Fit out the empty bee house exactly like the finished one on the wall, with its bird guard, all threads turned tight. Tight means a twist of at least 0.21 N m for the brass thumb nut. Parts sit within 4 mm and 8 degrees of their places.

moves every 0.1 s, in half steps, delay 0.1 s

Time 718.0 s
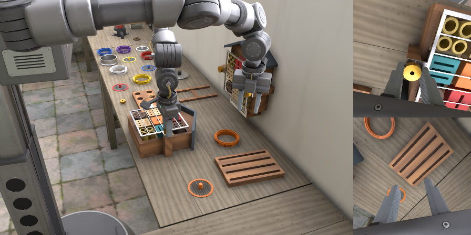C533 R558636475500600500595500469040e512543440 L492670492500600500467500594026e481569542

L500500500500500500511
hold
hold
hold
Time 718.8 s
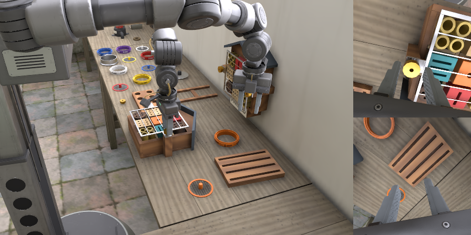C533 R558636475500600500595500469040e512543440 L492665493500600500466500594037e481566544

L458476571500470500500
L450490589500464500500
L446498596500462500503
L445500594499462502500e486506594
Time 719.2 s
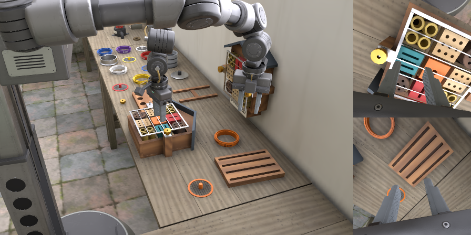C533 R558636475500600500595500469040e512543440 L482662510501600500444501583037e481566564

L446500590499462502500e482500593
L447500593500462500500
L447500593502462501500
L448500591501462502500
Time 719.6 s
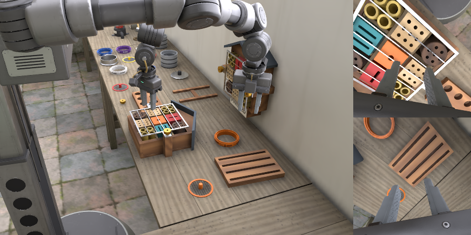C533 R558636475500600500595500469040e512543440 L471662529501600500423501564040e476566584

L445502592499462502500
L445502594500462500503
L445500592500462500500e445498592
L447500593501462502500e439494590
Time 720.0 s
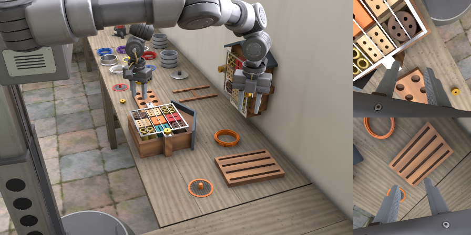C533 R558636475500600500595500469040e512543440 L459662549501600500408501539043e466567604

L447500593501464502500e429494591
L446500590500464500500e415496594
L446500590500462500500e406492591
L445500592500462500500
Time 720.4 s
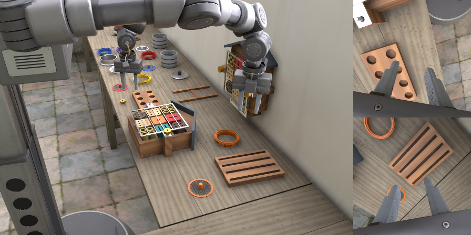C533 R558636475500600500595500469040e512543440 L448662569500600500401500512043e448566624

L447502593500462500503
L449510587500464500500
L457526575500470500500
L474554546502482501500
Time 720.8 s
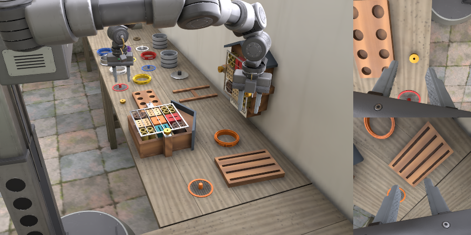C533 R558636475500600500595500469040e512543440 L437665587500600499401500486046e422565639

L490578518502492501500e484540499
L499588502e506548487
L502584499
L501568498
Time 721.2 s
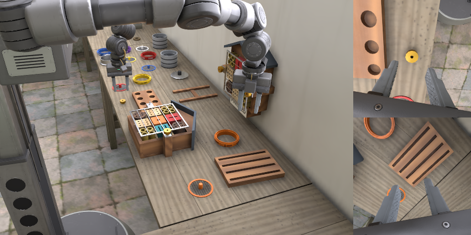C533 R559636475500600500595500469040e512543440 L436682590500600500402500482046e420575638

L498548499
L498524499
hold
hold
